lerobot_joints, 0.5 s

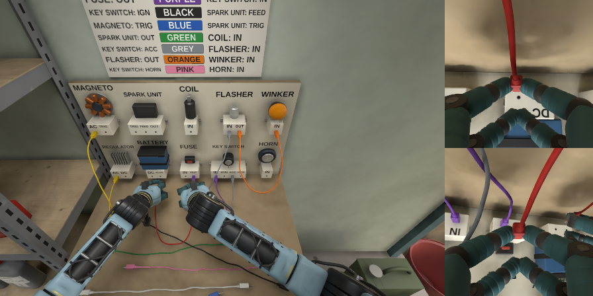R joints 33 0 -59 81 -7 -58 -44, 567 102 939, 74 28 -62, -35 94 0, 5, tips 19 -11 130, 19 11 130, -19 5 130, -19 -4 130. L joints 15 26 -27 86 -2 -39 -51, 628 242 884, 83 1 -56, -1 100 0, 4, tips 18 8 129, 19 -13 130, -19 -5 131, -19 3 132. Torso joints 792. Base. Head 0 41. Camera 138 2 1500, 75 0 -66, 0 -100 0
{"right_j1.pos": 33.0, "right_j2.pos": 0.2, "right_j3.pos": -59.0, "right_j4.pos": 80.7, "right_j5.pos": -6.8, "right_j6.pos": -58.0, "right_j7.pos": -43.9, "right_grip.pos": 5, "right_thumb_x.pos": 18.5, "right_thumb_y.pos": -10.8, "right_thumb_z.pos": 130.0, "right_index_x.pos": 18.6, "right_index_y.pos": 10.8, "right_index_z.pos": 130.4, "right_middle_x.pos": -18.6, "right_middle_y.pos": 5.5, "right_middle_z.pos": 130.4, "right_ring_x.pos": -18.6, "right_ring_y.pos": -4.1, "right_ring_z.pos": 130.3, "left_j1.pos": 14.6, "left_j2.pos": 25.5, "left_j3.pos": -27.2, "left_j4.pos": 86.3, "left_j5.pos": -1.8, "left_j6.pos": -39.4, "left_j7.pos": -51.3, "left_grip.pos": 4, "left_thumb_x.pos": 18.5, "left_thumb_y.pos": 7.7, "left_thumb_z.pos": 129.0, "left_index_x.pos": 18.6, "left_index_y.pos": -12.8, "left_index_z.pos": 130.5, "left_middle_x.pos": -18.6, "left_middle_y.pos": -5.3, "left_middle_z.pos": 131.5, "left_ring_x.pos": -18.6, "left_ring_y.pos": 3.4, "left_ring_z.pos": 131.8, "t1.pos": 792.0, "forward.pos": 0.0, "left.pos": 0.0, "turn_left.pos": 0.0, "pan.pos": 0.1, "tilt.pos": 40.9}

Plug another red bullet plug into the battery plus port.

{"right_j1.pos": 32.9, "right_j2.pos": 0.2, "right_j3.pos": -59.0, "right_j4.pos": 80.7, "right_j5.pos": -6.8, "right_j6.pos": -58.0, "right_j7.pos": -43.9, "right_grip.pos": 0, "right_thumb_x.pos": 18.8, "right_thumb_y.pos": 6.5, "right_thumb_z.pos": 121.7, "right_index_x.pos": 18.6, "right_index_y.pos": -15.3, "right_index_z.pos": 115.3, "right_middle_x.pos": -18.6, "right_middle_y.pos": -18.7, "right_middle_z.pos": 114.3, "right_ring_x.pos": -18.6, "right_ring_y.pos": 20.1, "right_ring_z.pos": 114.2, "left_j1.pos": 16.3, "left_j2.pos": 25.1, "left_j3.pos": -27.5, "left_j4.pos": 80.1, "left_j5.pos": -4.9, "left_j6.pos": -27.8, "left_j7.pos": -51.6, "left_grip.pos": 0, "left_thumb_x.pos": 18.5, "left_thumb_y.pos": -23.4, "left_thumb_z.pos": 106.0, "left_index_x.pos": 18.6, "left_index_y.pos": 35.1, "left_index_z.pos": 85.5, "left_middle_x.pos": -18.6, "left_middle_y.pos": 41.3, "left_middle_z.pos": 80.2, "left_ring_x.pos": -18.6, "left_ring_y.pos": -43.5, "left_ring_z.pos": 79.4, "t1.pos": 792.0, "forward.pos": 0.0, "left.pos": 0.0, "turn_left.pos": 0.0, "pan.pos": 0.1, "tilt.pos": 40.8}
